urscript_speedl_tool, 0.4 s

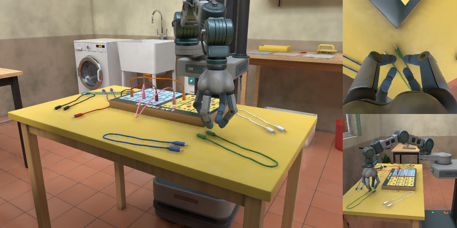R 127 295 843, 0 100 0, 81 0 -58, 32, tips 0 -25 157, 25 0 157, 0 25 157, -25 0 157. Base. Camera 349, 0 31 95, 100 1 0

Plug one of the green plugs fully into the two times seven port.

speedl(in_tool([0.033, -0.036, 0.055, 0.00, 0.00, 0.00]), a=5)
rq_move(204)
set_thumb([0.000, 0.000, 0.000])
set_index([0.000, 0.000, 0.000])
set_middle([0.000, 0.000, 0.000])
set_ring([0.000, 0.000, 0.000])
set_base([0.000, 0.000, 0.000])
